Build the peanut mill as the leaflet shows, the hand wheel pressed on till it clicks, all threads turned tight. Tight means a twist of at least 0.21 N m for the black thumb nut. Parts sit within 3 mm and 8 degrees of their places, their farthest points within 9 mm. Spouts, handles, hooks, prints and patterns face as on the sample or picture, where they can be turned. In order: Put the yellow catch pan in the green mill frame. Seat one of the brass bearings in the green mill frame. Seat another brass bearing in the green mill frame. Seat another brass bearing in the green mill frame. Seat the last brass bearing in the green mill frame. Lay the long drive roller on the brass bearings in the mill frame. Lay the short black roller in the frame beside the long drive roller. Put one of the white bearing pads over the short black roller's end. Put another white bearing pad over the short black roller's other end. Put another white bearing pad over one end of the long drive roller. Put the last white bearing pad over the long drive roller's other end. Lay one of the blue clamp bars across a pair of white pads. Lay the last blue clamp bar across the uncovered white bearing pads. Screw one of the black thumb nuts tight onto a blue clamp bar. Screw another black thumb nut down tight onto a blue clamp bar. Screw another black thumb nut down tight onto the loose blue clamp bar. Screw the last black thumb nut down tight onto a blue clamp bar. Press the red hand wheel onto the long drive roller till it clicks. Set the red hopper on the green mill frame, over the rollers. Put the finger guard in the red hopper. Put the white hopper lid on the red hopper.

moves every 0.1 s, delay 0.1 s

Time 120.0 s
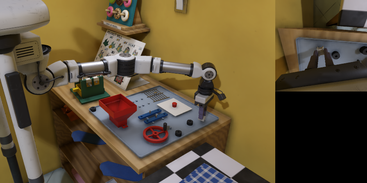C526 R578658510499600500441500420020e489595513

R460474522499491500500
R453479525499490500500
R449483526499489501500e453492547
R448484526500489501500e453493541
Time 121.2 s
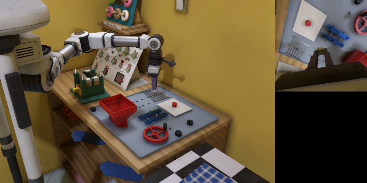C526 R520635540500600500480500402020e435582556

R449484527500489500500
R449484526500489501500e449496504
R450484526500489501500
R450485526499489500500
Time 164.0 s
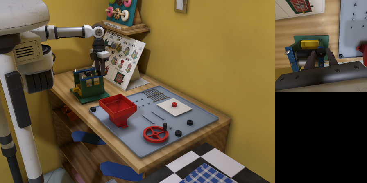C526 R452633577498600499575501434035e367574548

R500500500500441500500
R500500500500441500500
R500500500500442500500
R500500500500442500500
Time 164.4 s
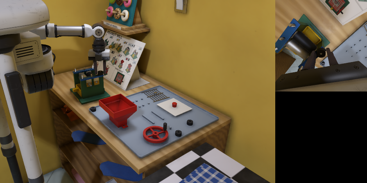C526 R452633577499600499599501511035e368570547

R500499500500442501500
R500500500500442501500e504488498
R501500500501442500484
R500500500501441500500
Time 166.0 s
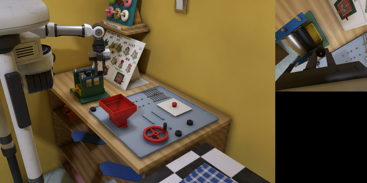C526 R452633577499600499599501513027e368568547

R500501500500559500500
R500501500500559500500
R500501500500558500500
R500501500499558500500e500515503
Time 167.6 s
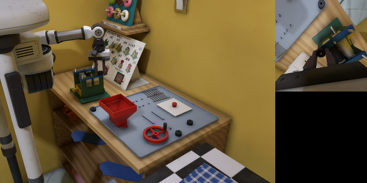C526 R452633577499600500400499502027e367583549

R500501499499558500510
R500501499499558500508e501508501
R500501499499555500500
R500501499500536500500
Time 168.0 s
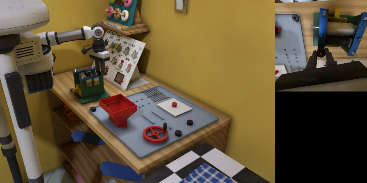C526 R452633577500600500433500574027e367585550

R500501499500515500500
hold
hold
hold
hold
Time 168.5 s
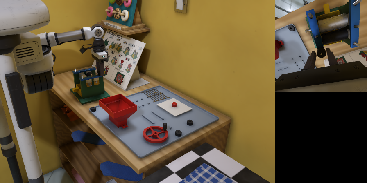C526 R452633577500600500451500587035e367586550

R500500500500477500500
R500500500500454500500
R500500500500442500500
R500500500500442500500
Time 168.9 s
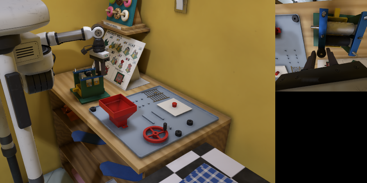C526 R452633577499600500421500561035e367586550

R500499501500442500500e500498500
R500499501500442500500
R500500500500442500500
R500500500500442500500
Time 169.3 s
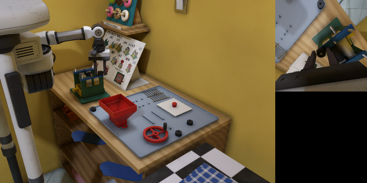C526 R452633577499600500401499483035e367584550

R500500500500442500500
R500500500500441500500
R500500500500441500500
R500500500500442500500
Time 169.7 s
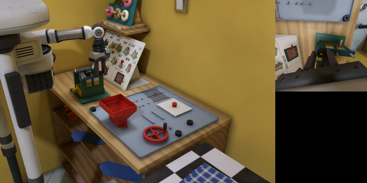C526 R452633577499600500445499416035e367581549

R500500500500442500500
R500500500500442500500
R500500500500442500500
R500500500501442500500
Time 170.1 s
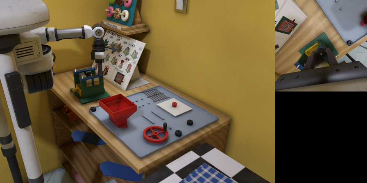C526 R452633577499600499524499403035e367577549

R500500500501441500500e501493499
R500500499500441500500
R500500500500442500500
R500500500500442500500
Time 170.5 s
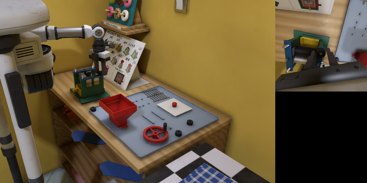C526 R452633577499600499587501451035e367574548

R500500500500442500500
R500500500500442500500
R500500500500442500500
R500500500500442500500
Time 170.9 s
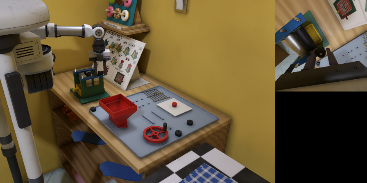C526 R452633577499600499595501530035e368569547

R500500500500441500500e503489498
R500500500500441500484
R500500500500442500500
R499500500500446501500
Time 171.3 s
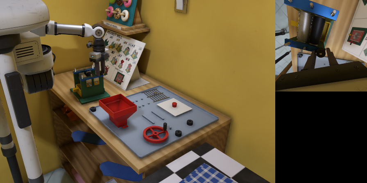C526 R452633577500600499542501591035e369564546

R500499500500465500500
R500499500500489500500
R500499500500520500500
R500499500500544500500
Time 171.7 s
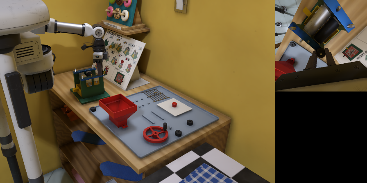C526 R452633577499600499506501600027e369560545

R500499500500556500500e496517504
R500499500500558500500
R500499500500558500500
R500499499499558500500
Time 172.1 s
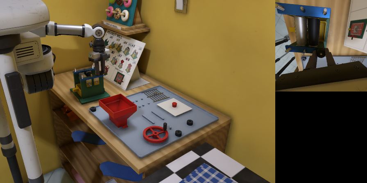C526 R452633577499600499574501568027e368566546

R500499499499559500500
R500499499499559500500
R500499499499558500500
R500499499499558500500
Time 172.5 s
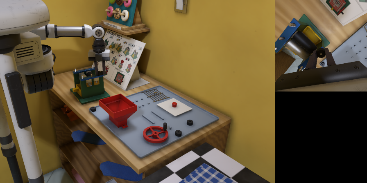C526 R452633577499600499600501492027e368570547

R500500499499558500500
R500500500500559500500
R500500500500559500500e499513502
R500500500499558500500
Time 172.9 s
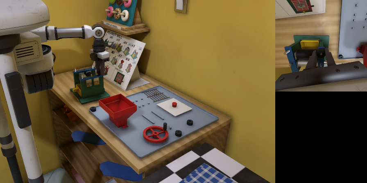C526 R452633577499600500562501421027e367575548

R500500500499558500500
R500500500500558500500
R500500500500558500500
R500500500499558500500
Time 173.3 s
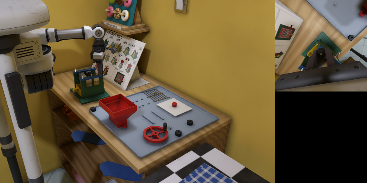C526 R452633577499600500485500401027e367579549

R500500500499559500500
R500500500499559500500
R500500500500558500500
R500500500500558500500
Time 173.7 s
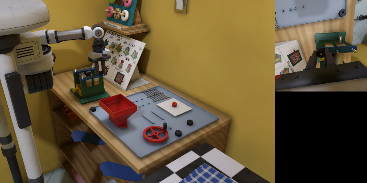C526 R452633577499600500417499444027e367581549

R500500500499558500500
R500500500499559500500e500510501
R500500500500559500500
R500500500500558500510
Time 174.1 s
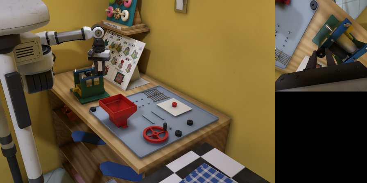C526 R452633577499600500403499522027e367584549

R500500500500558500508
R500500500500555500500
R500500500500536500500
hold
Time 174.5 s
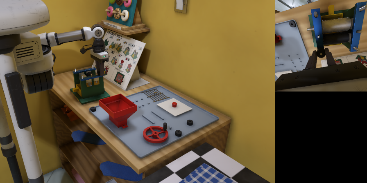C526 R452633577499600500446500584034e367586550

R500500500500502500500
hold
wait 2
R500500500500478500500
R500500500500456500500
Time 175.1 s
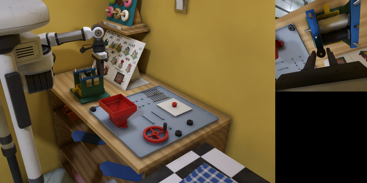C526 R452633577499600500449500586035e367587550

R500500500500445500500
R500500500500444500500
R500500500500444500500
R500499500500444500500e500499500
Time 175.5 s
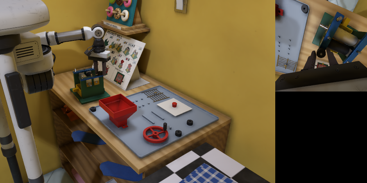C526 R452633577499600500404499527035e367585550

R500500500500444500500
R500500500500444500500
R500500500500444500500
R500500500500444500500
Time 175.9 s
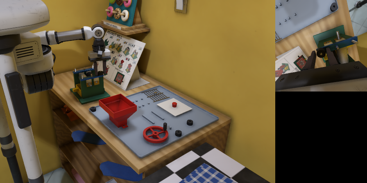C526 R452633577499600500413499451035e367583549

R500500500500444500500
R500500500500444500500
R500500500500444500500
R500500500500444500500
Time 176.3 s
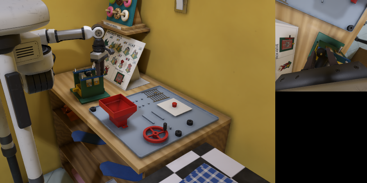C526 R452633577499600499474499403035e367580549

R500500500500444500500
R500500500500444500500
R500500500500444501500
R500499500500444501500e500493499
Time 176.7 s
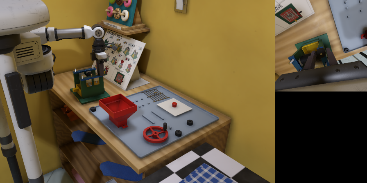C526 R452633577499600499550500414035e367577549

R500500499500444500500
R500500500501444500500
R500500500501444500500
R501500500500444500500
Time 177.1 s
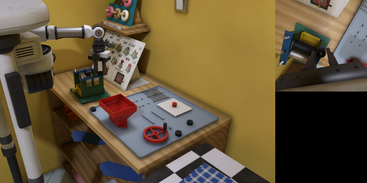C526 R452633577499600499597501475035e367573548

R500500500500444500500
R500500500500444500482
R500500500500444500500
R500500500500447500500e501491498
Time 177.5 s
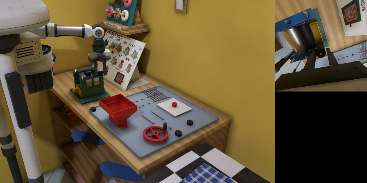C526 R452633577499600499586501551035e368568547

R500500500500466500500
R500499500500490500500
R500499500500520500500
R500500500500544500500
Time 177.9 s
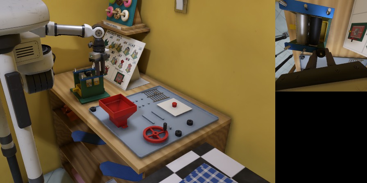C526 R452633577499600499562501578027e368566546

R500500500500556500500
R500500500500558500500
R500500500500558500500
R500500500500558500500
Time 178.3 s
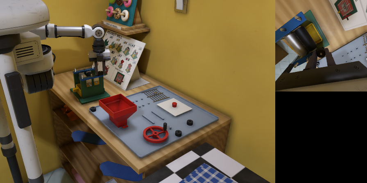C526 R452633577499600499599501513027e368570547

R500500500500558500500e500514503
R500500500500558500500
R500500500500558500500
R500500500500558500500
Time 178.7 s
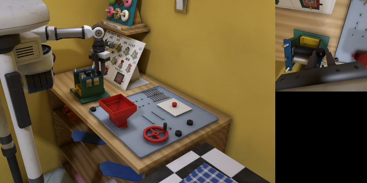C526 R452633577499600499577501437027e367575548

R501500500500558500500
R501500500500558500500
R501500500500559500500
R501500500500559500500
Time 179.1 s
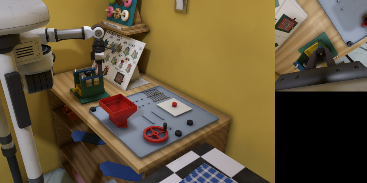C526 R452634577499600500507500400027e367578549

R501500500499558500500
R501500500499558500500
R501500499500558500500
R501500499500558500500e500509501
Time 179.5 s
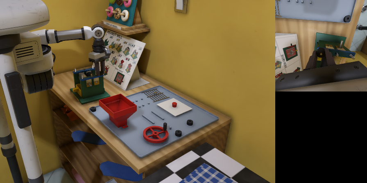C526 R452634577499600500432499427027e367581549

R501500499499558500500
R501500499499555500500
R500500500500536500500
R500500501500515500500
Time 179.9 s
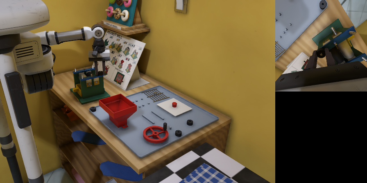C526 R452634577499600499400499495025e367584549

hold
hold
R500500501500515500500
R500500501500527500500
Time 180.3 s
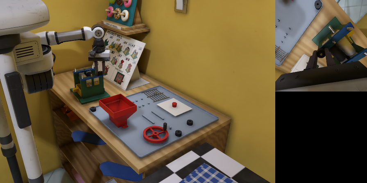C526 R452634577499600499400499502025e367584550

R500500501500523500500
R501500500500511500500
hold
hold
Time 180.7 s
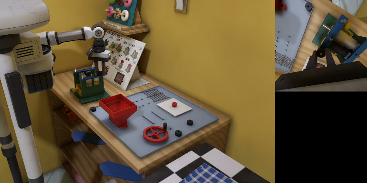C526 R452634577499600499403499525026e367585550

R500500500500502500513
hold
hold
hold
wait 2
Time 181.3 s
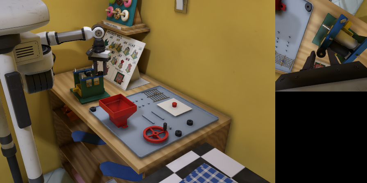C526 R452634577499600499404499526039e367585550

R500495500
R500485500
R507478495501494500500
R519478487500484500500
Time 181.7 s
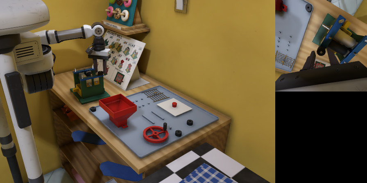C526 R452630577499600499403499526039e368583550

R532487480500474500503
R541500475500467500500
R544509471500463500500
R546512470500462500500
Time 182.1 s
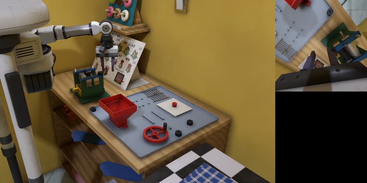C526 R465626569499600500401499488039e376578553

R546513471500461500500
R546513471500461499500e543500510
R545513471500461499500e544501508
R546512470500461499500e546500506
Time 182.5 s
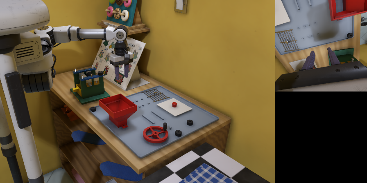C526 R484631556499600500421499438042e393576558

R546512471500461500500
R546513471500461500500
R545513471500461500500
R546513471500462499500
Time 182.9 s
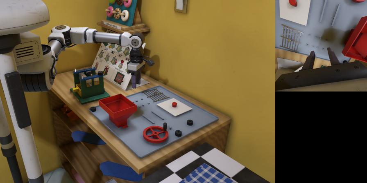C526 R503637544498600500465499406042e412576559

R546512471501462499500
R546513471501461500500
R546512471500461500500
R546513471500461499500
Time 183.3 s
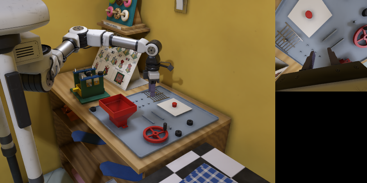C526 R522642533498600500519501402042e433576556

R545513471500461499500
R545513470500462499500
R546512471500462500500
R546512471501461500500
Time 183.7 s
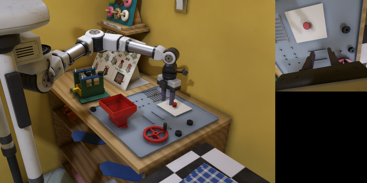C526 R540647520498600499567501425042e453578548

R545512472501462499500
R543512472500464499500
R536510477500470499500
R526507484500478500500
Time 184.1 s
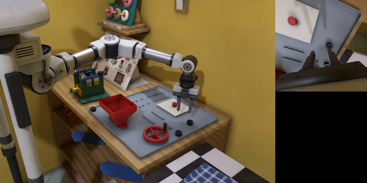C526 R558652509498600499595501469042e471582535

R515504491500487500500
hold
hold
R500500501500500499500
